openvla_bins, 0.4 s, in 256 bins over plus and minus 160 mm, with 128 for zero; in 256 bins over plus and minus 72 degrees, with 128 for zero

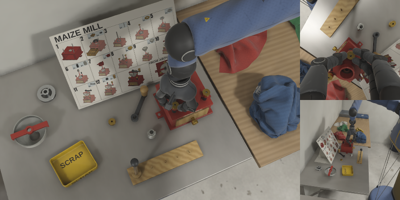R 83 14 1161, 1 41 91, -88 -43 20, 14, tips 0 -19 176, 15 17 177, -15 17 177. Base. Camera 1213, -1 -40 -92

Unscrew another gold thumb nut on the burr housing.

128 126 129 128 99 62 0 128 128 128 128 128 128 128 128 128 128 128 128
